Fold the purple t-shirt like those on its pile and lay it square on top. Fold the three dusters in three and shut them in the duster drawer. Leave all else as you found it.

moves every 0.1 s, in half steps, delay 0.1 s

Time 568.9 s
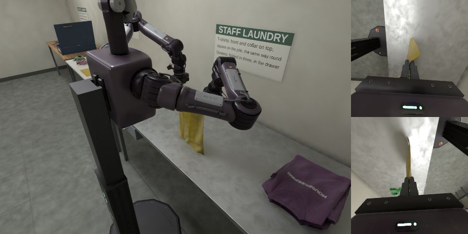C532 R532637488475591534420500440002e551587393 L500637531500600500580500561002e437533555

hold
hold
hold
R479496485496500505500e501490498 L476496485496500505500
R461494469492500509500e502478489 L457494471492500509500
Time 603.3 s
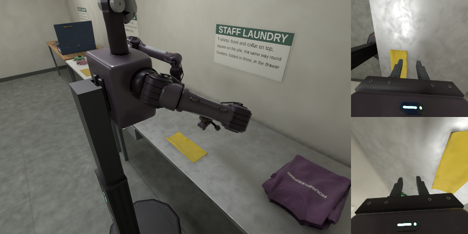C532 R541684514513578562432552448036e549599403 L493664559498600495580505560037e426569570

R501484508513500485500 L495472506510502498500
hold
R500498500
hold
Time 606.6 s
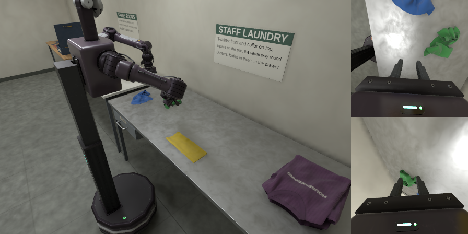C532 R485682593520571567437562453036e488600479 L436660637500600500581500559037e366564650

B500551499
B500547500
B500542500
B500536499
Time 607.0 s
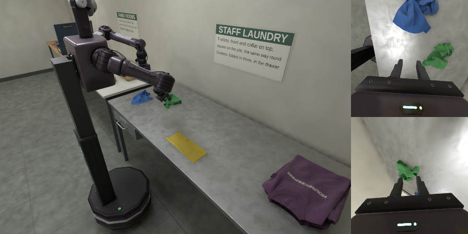C532 R473681608520571567437562453036e478600492 L425659653500600500581500559037e357564663

B500531499
B500525500
B500518500
B500512500
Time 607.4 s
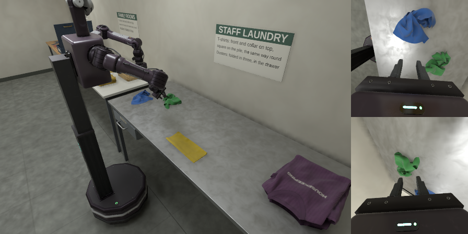C532 R465681619520571567437562453036e470600503 L416659664500600500581500559037e349564674

hold
hold
hold
hold
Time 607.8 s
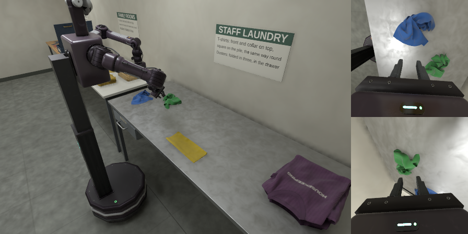C532 R463681622520571567437562453036e468600506 L415659667500600500581500559037e347564677

hold
hold
Re496510499
Re486528488
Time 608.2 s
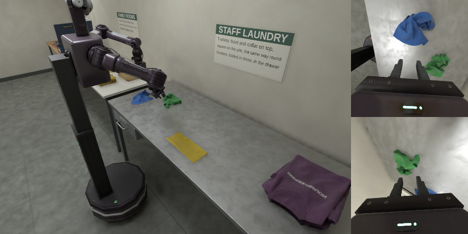C532 R463681621520571567437562453036e468600506 L415659666500600500581500559037e347564677

Re477544480
Re473548479
Re470548482
Re467550483
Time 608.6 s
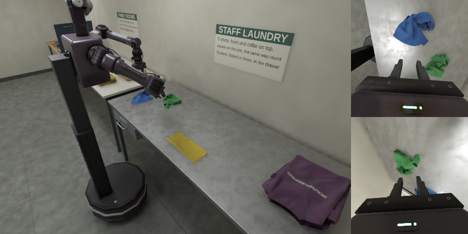C532 R463681621520571567437562453036e462611501 L415659666500600500581500559037e347564677

Re465550486
Re462548489
Re458548490
Re456548493
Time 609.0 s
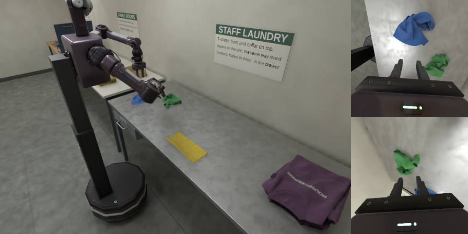C532 R463681622520571567437562453036e456619498 L415659666500600500581500559037e347564677

Re452546498
Re448546500
Re445546503
Re441544507
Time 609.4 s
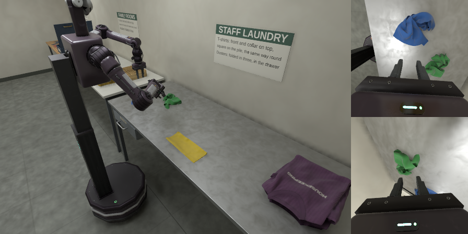C532 R463681622520571567437562453036e445629496 L415659666500600500581500559037e347564677

Re438542510
Re436540516
Re433538519
Re431534525
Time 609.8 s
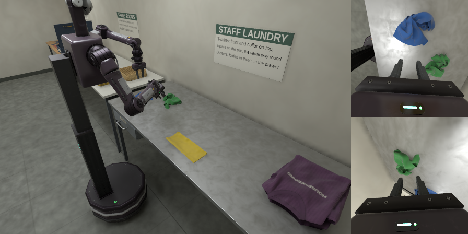C532 R463681622520571567437562453036e432638498 L415659666500600500581500559037e347564677

Re430532529
Re429528534
R498500499500500500497e431522538
R505518510490504505497e463512552
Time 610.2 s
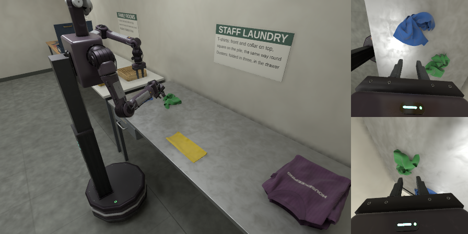C532 R463682621520571567437562453036e416645503 L415659666500600500581500559037e347564677

R509542523478508510500e505502568
R512554532472510511497e527494576
R515558531471510512500
R512556529473510513500
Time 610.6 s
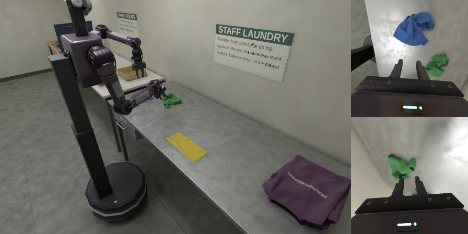C532 R465691627518582554430549448030e415645520 L415659666500600500581500559037e347564677

R511554528473510513500
R511552528471508512500
R511550528471508512500
R509544523474508512500
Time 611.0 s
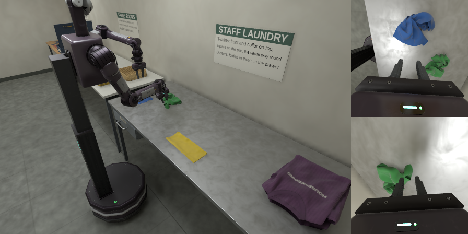C532 R468702633512592537423532445030e421641534 L415659666500600500581500559037e347564677

R507536519477504509500
R505528515479502506500
R504522511482502506500
R503518508485502505500
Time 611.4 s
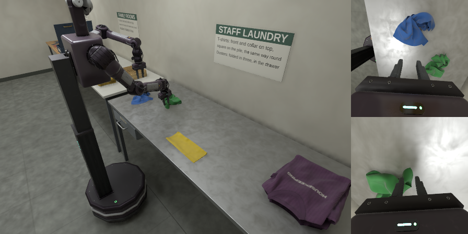C532 R470711639506598518419515443030e428630551 L415659667500600500581500559037e347564677

R502510501490502502500
R497502495496500502500
hold
hold
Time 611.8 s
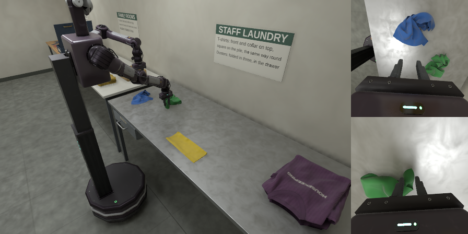C532 R471715641503599510418508443030e431618564 L415659667500600500581500559037e347564677

hold
R497494492
hold
R495496490 B502500500
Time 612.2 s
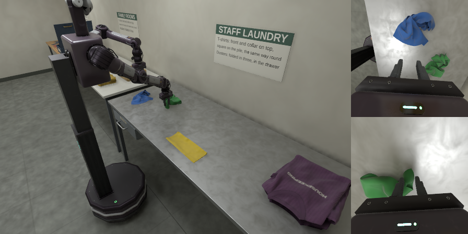C532 R471715641503599511418508443030e431618563 L415659666500600500581500559037e347564677

R492496485 B504501500
R491496479 B506503500
R491496477e488536468 B508504500
R488498477 B510504500
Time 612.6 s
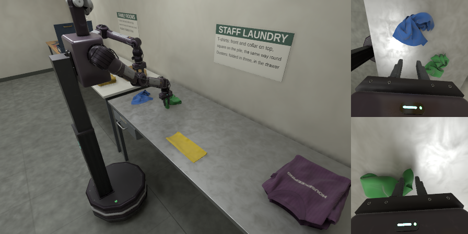C532 R470714640503599511418508443030e430625559 L416659668500600500581500559037e348564679

R485498474 B512505500
R485498474 B513506500
R485500471 B513506500
R484498470 B514506500
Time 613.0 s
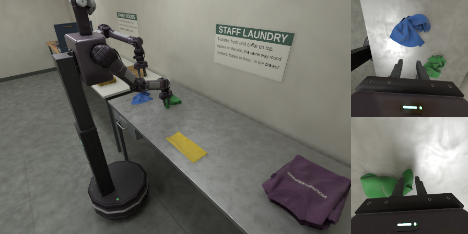C532 R470714640503599511418508443030e430631558 L418659672500600500581500559037e350564683

R485498469 B514506500
R485498471 B513505500
R485498474 B512505500
R487498475 B511505500
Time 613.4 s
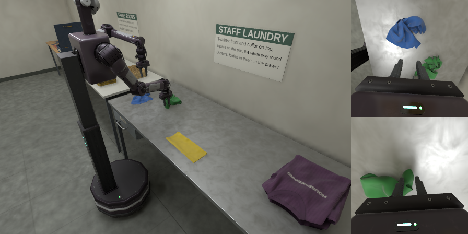C532 R470714640503599511418508443030e430636556 L422659678500600500581500559037e353564688

R490498478 B510504500
R490498484 B508503500
R495498488 B505502500
R498498490 B503502500
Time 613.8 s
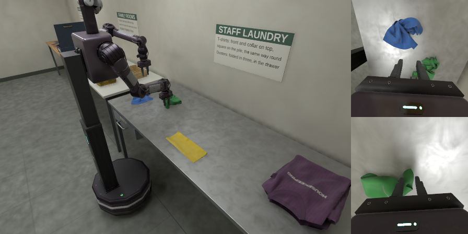C532 R470714640503599511418508443030e430639555 L424659682500600500581500559037e356564693

R498498493
hold
hold
hold
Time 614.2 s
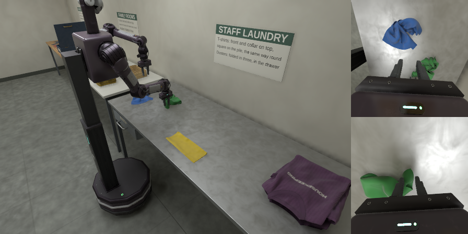C532 R470714640503599511418508443030e430640555 L424659683500600500581500559037e356564693

R500504497500500500497
R498508496
R500510494
R498510493
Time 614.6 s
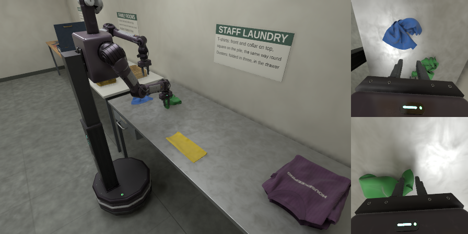C532 R470716640503599510418508443027e430640555 L424659683500600500581500559037e356564693

R497508495
R497510495
R500510494
R500508494
